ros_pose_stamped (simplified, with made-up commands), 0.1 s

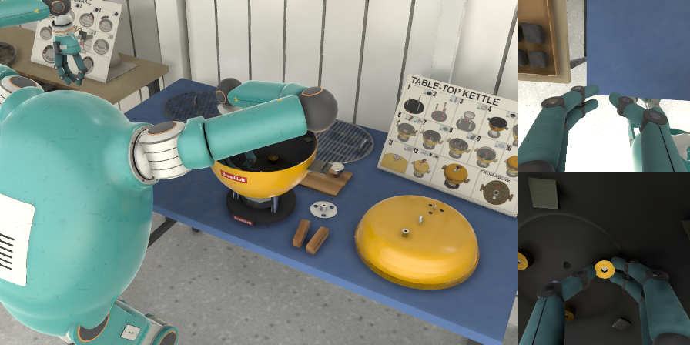R 375 -209 116, 2 -4 -100, -18 98 -4, 17, tips 0 -18 144, 12 18 146, -12 15 146. L 371 368 251, 0 -1 -100, 2 -100 1, 14, tips 0 16 145, 12 -15 146, -12 -15 146. Base. Camera -687 -912 987, 71 42 -57, 51 -86 -1
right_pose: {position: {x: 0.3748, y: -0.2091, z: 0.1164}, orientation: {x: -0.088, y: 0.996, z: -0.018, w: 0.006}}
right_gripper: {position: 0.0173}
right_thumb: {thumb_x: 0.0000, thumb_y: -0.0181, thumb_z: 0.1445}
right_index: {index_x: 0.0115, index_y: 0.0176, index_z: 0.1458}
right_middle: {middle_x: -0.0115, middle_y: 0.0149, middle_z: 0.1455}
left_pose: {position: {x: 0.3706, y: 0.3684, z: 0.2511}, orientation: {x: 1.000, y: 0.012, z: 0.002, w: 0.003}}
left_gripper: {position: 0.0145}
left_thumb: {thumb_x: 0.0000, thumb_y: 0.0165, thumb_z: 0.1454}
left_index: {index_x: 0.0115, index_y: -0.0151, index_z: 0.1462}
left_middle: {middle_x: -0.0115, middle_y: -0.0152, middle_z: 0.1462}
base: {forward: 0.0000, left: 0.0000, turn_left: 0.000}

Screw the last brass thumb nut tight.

right_pose: {position: {x: 0.3743, y: -0.2090, z: 0.1164}, orientation: {x: -0.111, y: 0.994, z: -0.019, w: 0.006}}
right_gripper: {position: 0.0017}
right_thumb: {thumb_x: 0.0000, thumb_y: 0.0051, thumb_z: 0.1335}
right_index: {index_x: 0.0115, index_y: -0.0024, index_z: 0.1377}
right_middle: {middle_x: -0.0115, middle_y: -0.0018, middle_z: 0.1387}
left_pose: {position: {x: 0.3702, y: 0.3684, z: 0.2512}, orientation: {x: 1.000, y: 0.012, z: 0.002, w: 0.003}}
left_gripper: {position: 0.0146}
left_thumb: {thumb_x: 0.0000, thumb_y: 0.0167, thumb_z: 0.1454}
left_index: {index_x: 0.0115, index_y: -0.0148, index_z: 0.1464}
left_middle: {middle_x: -0.0115, middle_y: -0.0157, middle_z: 0.1464}
base: {forward: -0.0001, left: 0.0001, turn_left: 0.000}
